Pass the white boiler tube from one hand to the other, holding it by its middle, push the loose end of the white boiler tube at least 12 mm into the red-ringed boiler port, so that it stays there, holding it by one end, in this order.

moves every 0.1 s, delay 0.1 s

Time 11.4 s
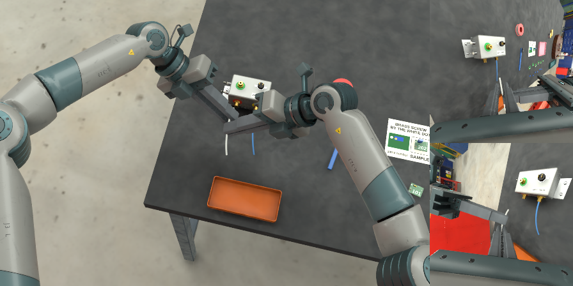C567 R506757367428568511567573490002e582719279 L509759374563572471572432490003e409693333

hold
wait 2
R500498498500500500513
hold
hold
R501499498
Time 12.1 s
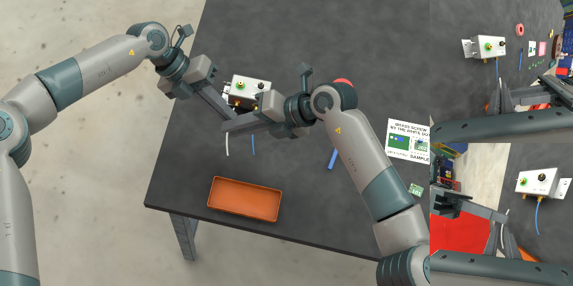C567 R505757367428568510568573490015e582718279 L509759374563571470572432490003e409693333

R503497498
R506494497
R512489496501500500508 L500499499501500501500
R521483494 L501500499502499502500
R532479490500500500512 L501502500505498505500
R543478486 L502505501509498508500e505485500
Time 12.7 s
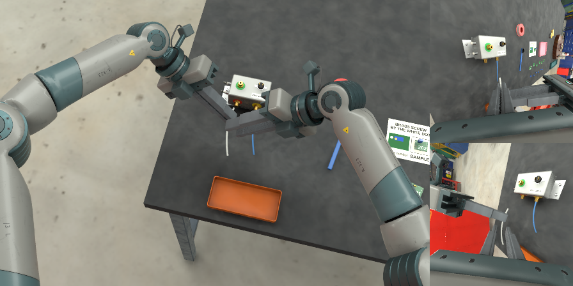C567 R510754366428568511568573490035e585717278 L509760374563573472573433489003e409693333

R547481482500500500511 L502509502513497511500e507477500
R546485482 L502511503516496514500
R539489483500500500503 L501513504517496515500
R529492487 L501515505518496516500
R518495491 L500522505516496514500
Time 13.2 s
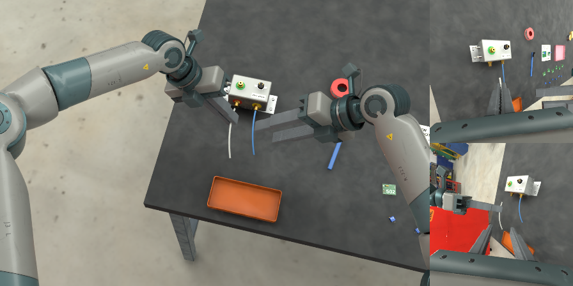C567 R527748360428568511568573490050e598715272 L510764376550586489584449482003e410683332

L501533505513497511500
L501535507509498507500
L502528509
L502516510
hold
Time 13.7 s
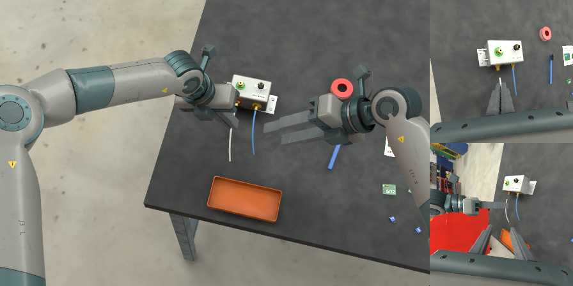C567 R530747359428569511568573490050e601715270 L510776379539592503590462478003e417679333

hold
hold
hold
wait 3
L500499500
hold
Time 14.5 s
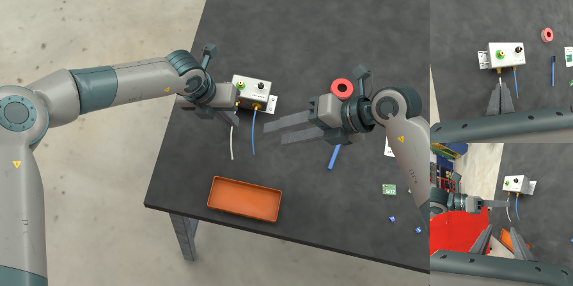C567 R530747359428569511568573490050e601715270 L510777381539592504590462478003e419681333

hold
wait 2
L501498499
L501498501
L501498502
L501499502
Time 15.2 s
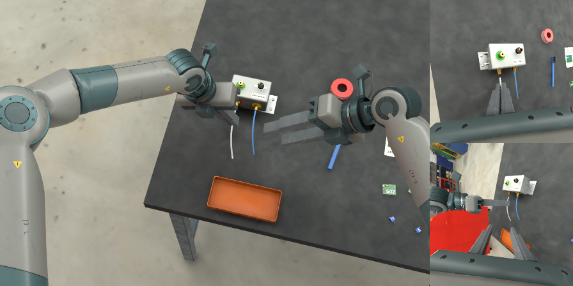C567 R530747359428569511568573490050e601715270 L510777381539592504590462478003e419681334

L501499502
L502499503
L502498504
L502498504
L501499504
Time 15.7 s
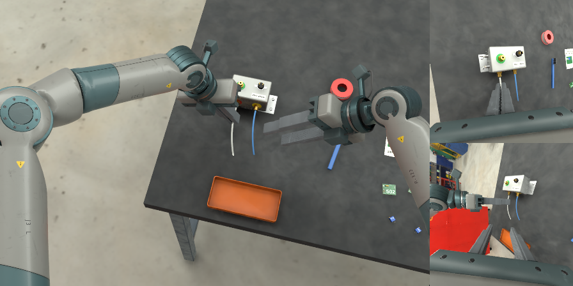C567 R530747359428569511568573490050e601715270 L511777383539592503590462478003e420682334

L501499504
L502499504
L502499504
L502499503
L501498504
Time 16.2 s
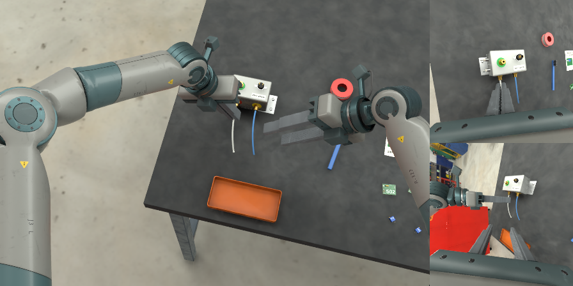C567 R530747359428569511568573490050e601715270 L511777385539592504590462478003e421683334

L501498504
L501499504
L502499504
L502498505
L500499498
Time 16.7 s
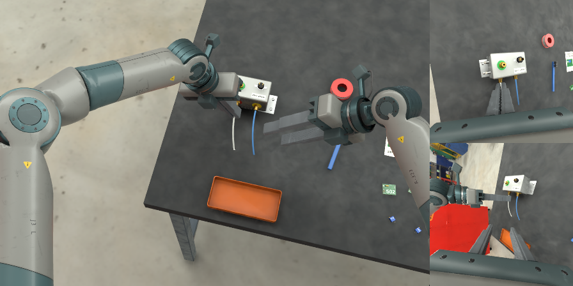C567 R530747359428569511568573490050e601715270 L512777387539592503590462478003e423684334

hold
hold
hold
hold
hold
hold
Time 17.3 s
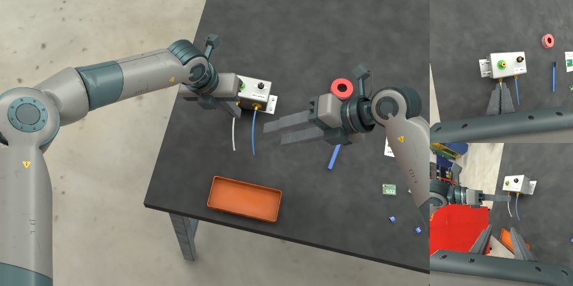C567 R530747359428569511568573490050e601715270 L512777387539592504590462478003e422684334

hold
hold
L500498498500500501509
L500498498500500501523
hold
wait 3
